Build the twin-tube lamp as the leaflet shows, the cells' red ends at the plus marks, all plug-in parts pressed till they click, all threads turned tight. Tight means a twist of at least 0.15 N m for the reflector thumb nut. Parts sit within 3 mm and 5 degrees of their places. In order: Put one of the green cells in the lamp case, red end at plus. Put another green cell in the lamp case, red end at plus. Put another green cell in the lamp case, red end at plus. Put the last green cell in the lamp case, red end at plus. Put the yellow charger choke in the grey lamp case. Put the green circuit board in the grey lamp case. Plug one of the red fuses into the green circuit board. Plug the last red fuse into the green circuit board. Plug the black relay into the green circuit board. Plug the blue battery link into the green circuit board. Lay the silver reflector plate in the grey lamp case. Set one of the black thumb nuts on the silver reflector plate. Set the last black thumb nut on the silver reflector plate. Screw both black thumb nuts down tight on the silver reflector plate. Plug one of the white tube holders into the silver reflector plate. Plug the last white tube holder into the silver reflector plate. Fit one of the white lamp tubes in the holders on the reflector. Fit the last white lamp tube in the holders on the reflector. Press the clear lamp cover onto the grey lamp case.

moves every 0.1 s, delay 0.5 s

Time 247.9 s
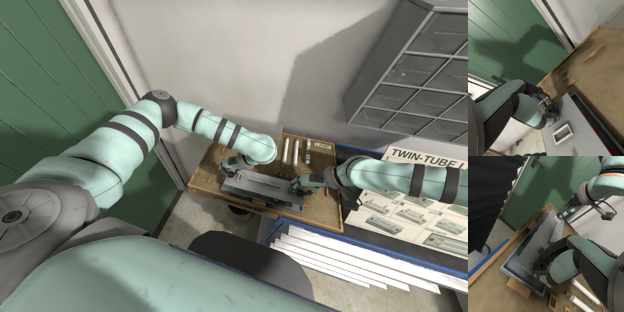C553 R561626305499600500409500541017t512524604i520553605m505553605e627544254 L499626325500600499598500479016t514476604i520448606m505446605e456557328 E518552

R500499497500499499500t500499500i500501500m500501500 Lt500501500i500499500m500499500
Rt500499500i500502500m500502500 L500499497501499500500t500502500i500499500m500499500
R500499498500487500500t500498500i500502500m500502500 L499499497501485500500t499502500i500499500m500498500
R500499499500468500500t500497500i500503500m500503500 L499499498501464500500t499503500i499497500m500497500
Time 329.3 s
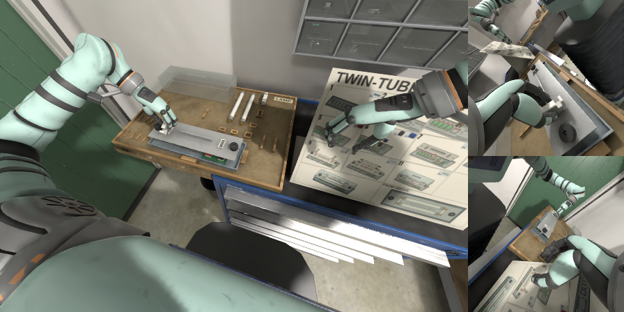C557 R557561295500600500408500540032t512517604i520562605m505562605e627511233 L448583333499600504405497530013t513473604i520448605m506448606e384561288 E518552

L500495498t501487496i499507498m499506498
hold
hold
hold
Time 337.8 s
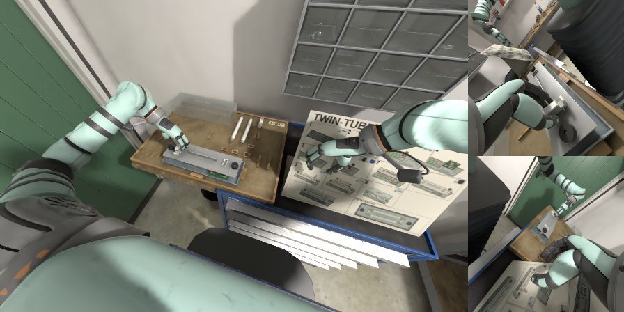C554 R560586302500600500408500540032t512517604i520562605m505562605e628521243 L450607340502600507406500533024t513479605i520443606m505442605e389580287 E518552

hold
hold
hold
L500498498t500496500i500504500m500503500
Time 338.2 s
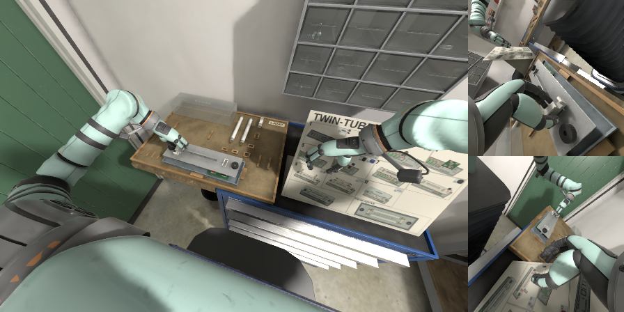C553 R560586303500600500408500540032t512517604i520562605m505562605e628521243 L450607340506598521405499531024t513479605i520443606m505442605e389584282 E518552

Lt500494500i500506500m500505500
Lt500494500i500506500m500505500
Lt500494500i500506500m500505500
Lt500495500i500506500m500505500
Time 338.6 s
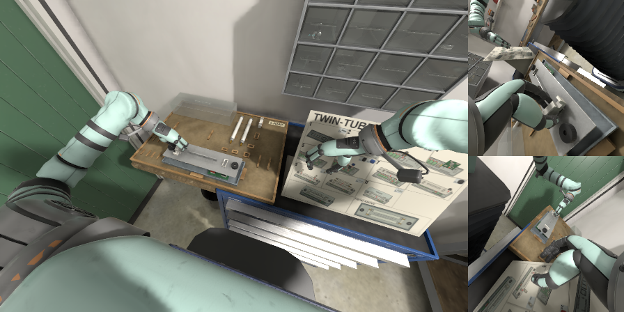C554 R560586302500600500408500540032t512517604i520562605m505562605e628521243 L450607340506598521405499531024t513479605i520443606m505442605e389584282 E518552

Lt500499500i500502500m500505500
Lt501492497i499504498m500503498
Lt502484494i498507497m500505497
Lt502478492i498510496m500507496
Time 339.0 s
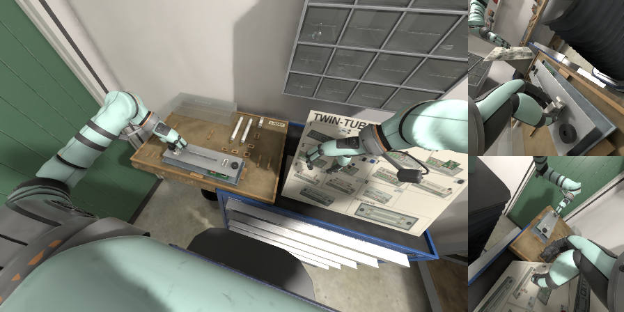C553 R560586302500600500408500540032t512517604i520562605m505562605e628521243 L450607339506598521405499531012t513473605i520449606m505448605e389584282 E518552

Lt502480492
Li498511496m499509496
hold
hold
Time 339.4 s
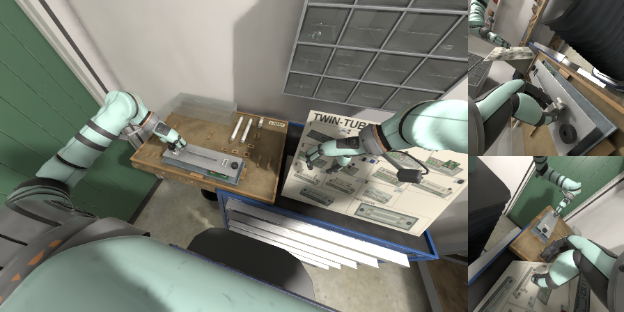C553 R560586302500600500408500540032t512517604i520562605m505562605e628521243 L450607340506598521405499531010t513472605i520450606m505449605e389584282 E518552

L500497499
L500496499499500500500
L501496501494501501500
L501497503489501503500
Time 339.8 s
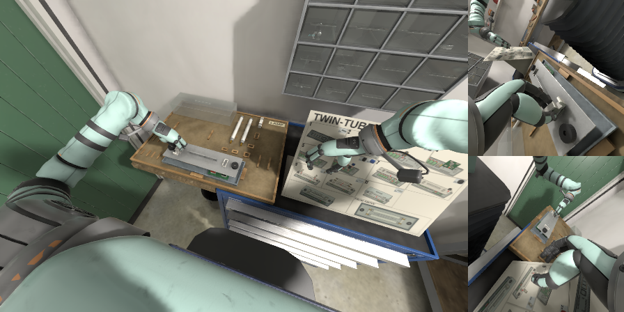C553 R560586302500600500408500540032t512517604i520562605m505562605e628521243 L450607339506598521405499531009t513471604i520450606m505449605e389584282 E518552

L501498503488502504500
L501498502489502504500
L501499501493501502500
L500499500496500501500
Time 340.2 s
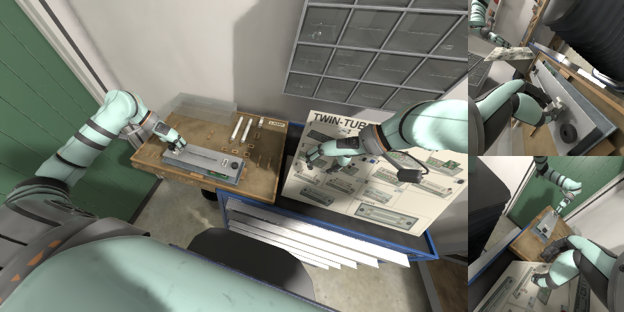C553 R560586303500600500408500540032t512517604i520562605m505562605e628521243 L450607340505598517405500531009t513471604i520450606m505449605e389582284 E518552

hold
hold
hold
hold
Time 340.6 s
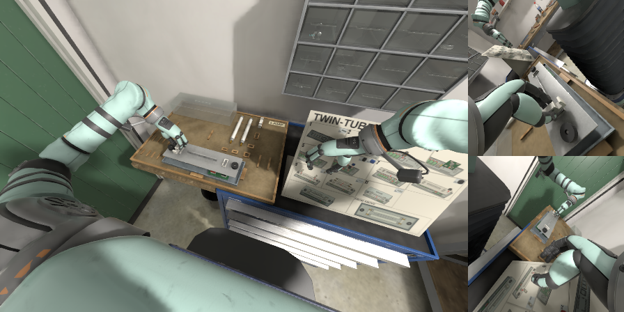C554 R560586302500600500408500540032t512517604i520562605m505562605e628521243 L450607341501600502406500534009t512471604i520450606m505449605e390577291 E518552

L501499499
hold
hold
hold
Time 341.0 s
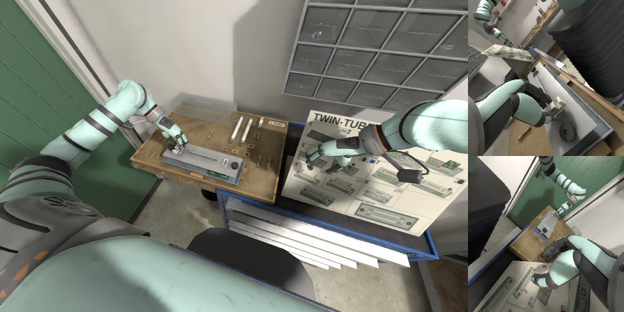C553 R560586302500600500408500540032t512517604i520562605m505562605e628521243 L450607341500600500406500533009t512471604i520450606m505449605e390576292 E518552

L500499498498499499500
L499499498497497499500
L500500499
hold
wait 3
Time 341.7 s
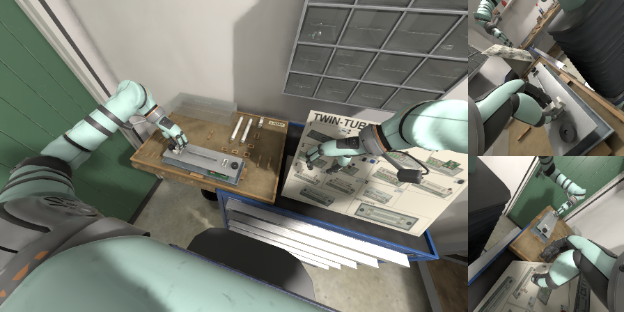C553 R560586302500600500408500540032t512517604i520562605m505562605e628521243 L450607340501600498405502532009t512471604i520450606m505449605e390576292 E518552

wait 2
L500499499499500500500
hold
L500500499500499499500
L500501499
L500501498500500500500
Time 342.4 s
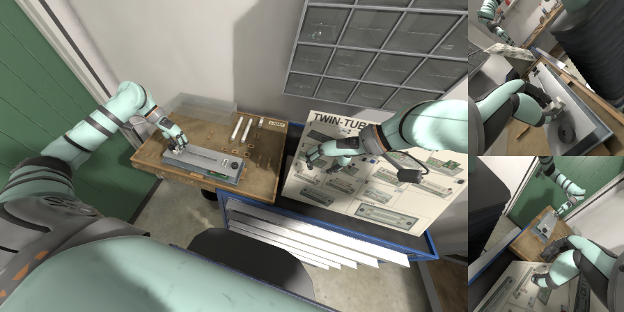C554 R560586302500600500408500540032t512517604i520562605m505562605e628521243 L450607341501600497405502531009t513471604i520450606m505449605e390576292 E518552

L500501498
L500501499
hold
hold
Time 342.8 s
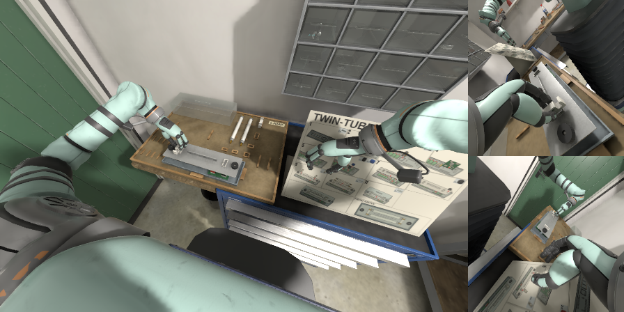C553 R560586302500600500408500540032t512517604i520562605m505562605e628521243 L450608341502600496405503530009t512471604i520450606m505449605e390577292 E518552

hold
hold
L500501499t503475489i497515494m500513494
L500502499t504473487i497516493m499514493
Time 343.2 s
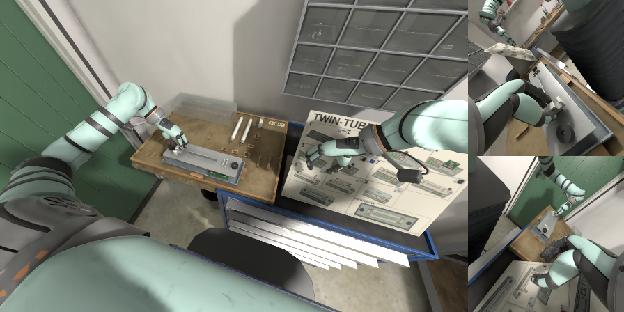C553 R560586302500600500408500540032t512517604i520562605m505562605e628521243 L450608341502600496405503530009t512471604i520450606m505449605e390577292 E518552

L500503499
L500504499t504472487m499513493
L500506499
L499507499
L499507500
L500507500e503508499
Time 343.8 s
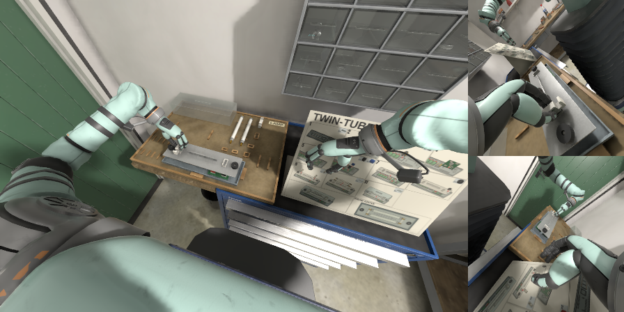C553 R560586303500600500408500540032t512517604i520562605m505562605e628521243 L450608341502600496405503530008t512471604i519450605m505450605e391577292 E518552

hold
hold
hold
hold
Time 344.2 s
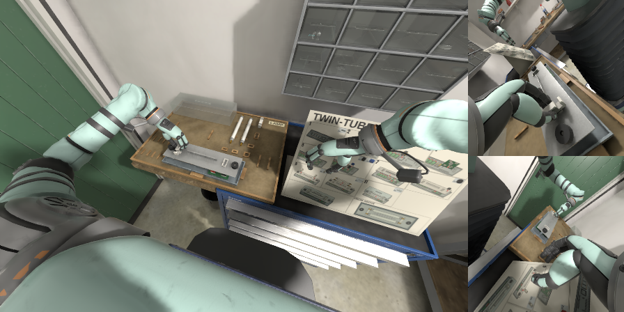C553 R560586303500600500408500540032t512517604i520562605m505562605e628521244 L450609341502600497405503530008t513471604i519451605m506451604e391578292 E518552

hold
L500507501497500501500t504469484i498516493m498513494
L500507502495500502500t504468483
L500507502494500502500
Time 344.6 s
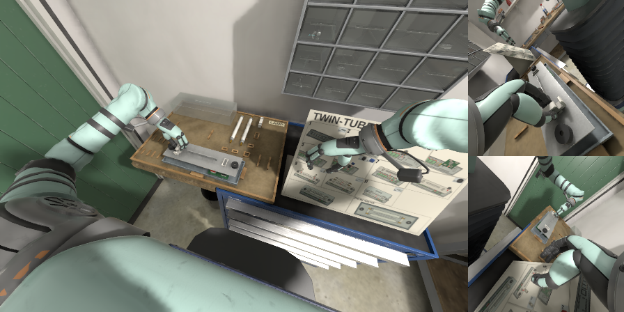C553 R560586303500600500408500540032t512517604i520562605m505562605e628521244 L450609341502600497405503530008t513471604i519451605m506451604e391578292 E518552

L500508502495500502500
L500508502497500502500
L500508501498500501500
R500499501 L500508501
hold
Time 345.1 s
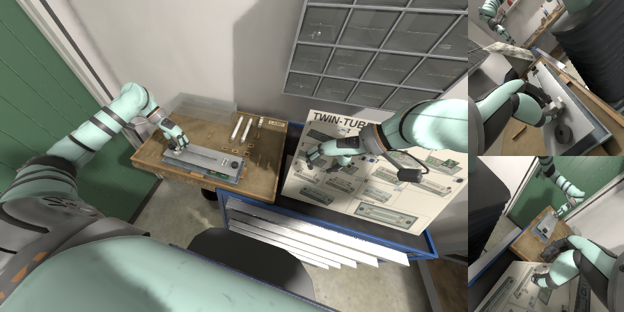C553 R560586303500600500408500540032t512517604i520562605m505562605e628521244 L450609341500600491405503530008t513471604i521451605m503451604e392577295 E518552

hold
hold
hold
L500508500
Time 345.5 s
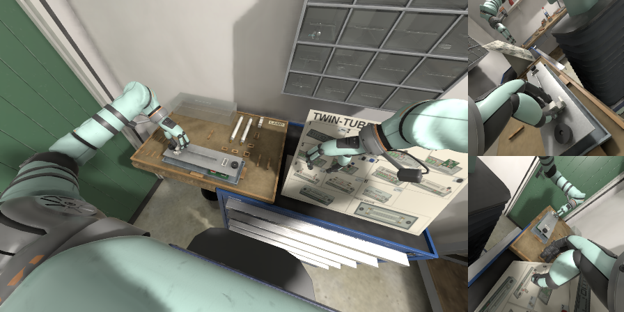C553 R560586303500600500408500540032t512517604i520562605m505562605e628521244 L450609342499599488405503530008t514471604i521451605m503451604e393576296 E518552

hold
L500508499
L500508498
hold
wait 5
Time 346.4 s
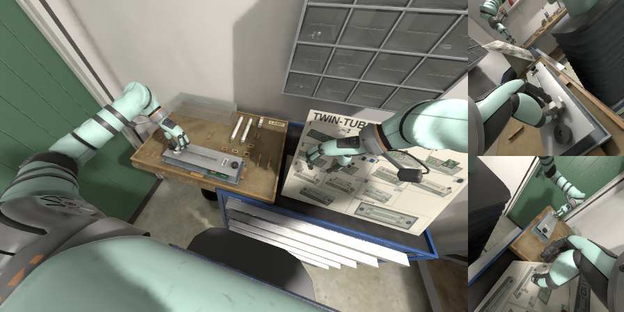C553 R560586303500600500408500540032t512517604i520562605m505562605e628521244 L451610341499599488405502530008t513472604i521452605m503451604e393577295 E518552

hold
L500504499
L500502499
L500500499
L500498499
L500497498
L500497498
hold
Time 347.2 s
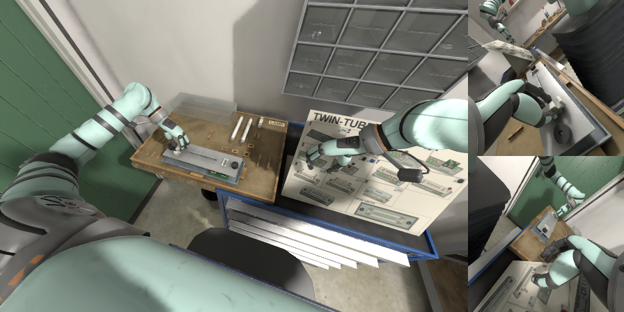C553 R560586303500600500408500540032t512517604i520562605m505562605e628521244 L451610341499599488405502530008t513472604i521452605m503451604e393576295 E518552

hold
hold
hold
hold
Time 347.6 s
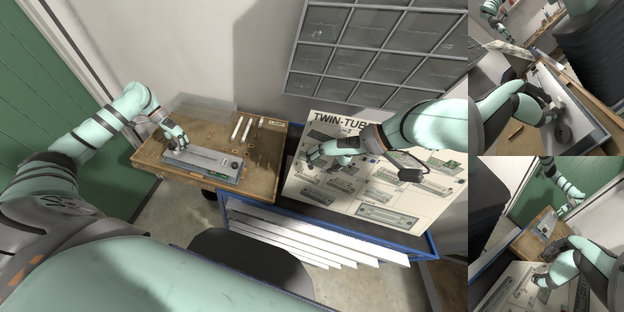C554 R560586302500600500408500540032t512517604i520562605m505562605e628520243 L451609340499599488405502530008t513472604i521451605m503451604e392576294 E518552

L500499499t502483494i498508497m501507497
L500500499t499500500i500501500m500501500
Lt500501500i500499500m500499500
Lt500501500i500498500m499498500
Lt500501500i500498500m500498500
L500499499t500502500i500497500m500497500
L500496499t500508500i500492500m501492500
L500492498t500507500i499493500m502492500
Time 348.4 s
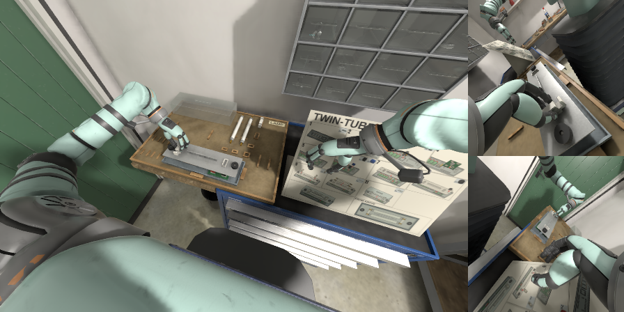C554 R560586302500600500408500540032t512517604i520562605m505562605e628520243 L451609340499599488405503530010t513473605i521451605m503450605e392576295 E518552

L501487498t500504500m502496501
L501483499501500500500
L500480498507500499500m501500500
L500480497511500498500
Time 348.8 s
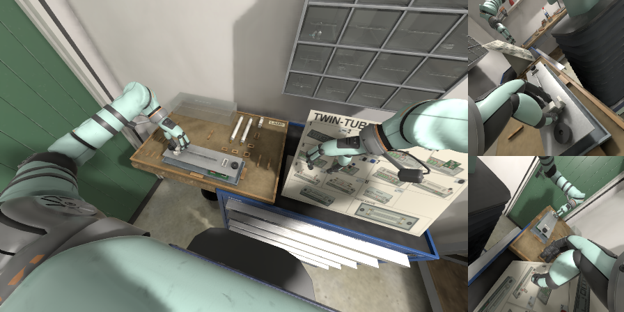C554 R560586302500600500408500540032t512517604i520562605m505562605e628521243 L451610340499599488405503530015t513475605i521447605m502447605e392576295 E518552

L500487497508500499500
L500495498
hold
L500499500500500500500
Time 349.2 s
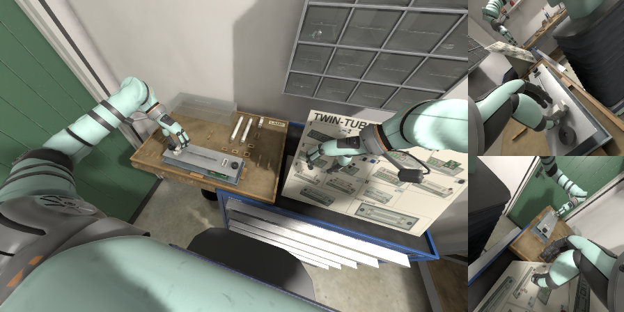C554 R560586302500600500408500540032t512517604i520562605m505562605e628520243 L451604340499600490405502530027t513481605i520441605m504441606e390572294 E518552

hold
hold
Le499495501
Le494480501
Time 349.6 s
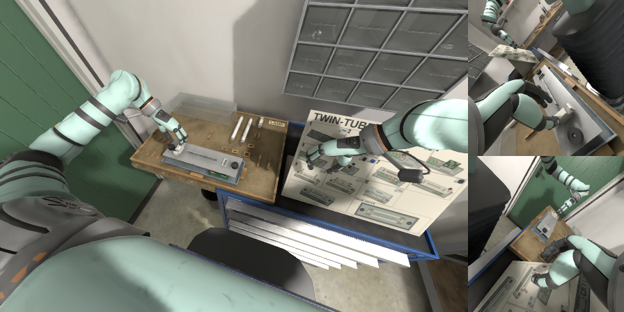C553 R560585302500600500408500540032t512517604i520562605m505562605e628521243 L451600340500600500405500530027t513481605i520441605m505441605e389572293 E518552

L501499498e491467502
Le491464501
Le494465502
L500498499e498467504
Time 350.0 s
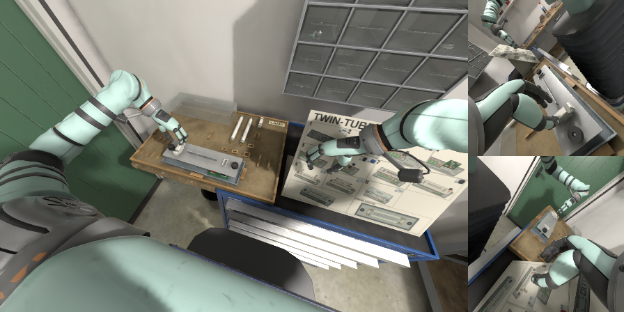C554 R560586302500600500408500540032t512517604i520562605m505562605e628520243 L451600340500600500405500530027t513481605i520441605m505441605e388571292 E518552

Le499478502
hold
hold
hold
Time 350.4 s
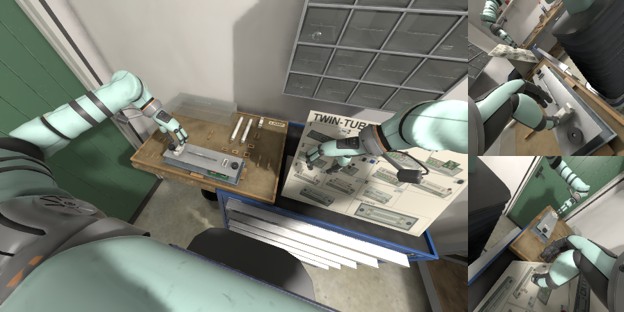C553 R560586302500600500408500540032t512517604i520562605m505562605e628521243 L451600340500600500405500530027t513481605i520441605m505441605e385556294 E518552

R500498499 L500498499
Re500502499 L500497499e500501501
R500498498e500505498 Le500503501
Re501509497 Le500506501
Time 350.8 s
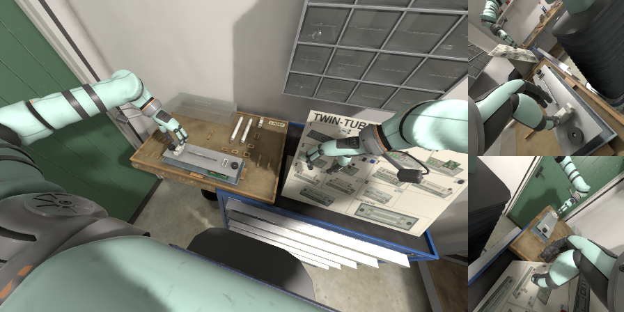C554 R560586302500600500408500540032t512517604i520562605m505562605e628521243 L451600340500600500405500530027t513481605i520441605m505441605e385550294 E518552

R501497499e501509497 Le499506500
Re500511497 Le499507500
Re500512497 Le500508501
Re501513498 Le500508501
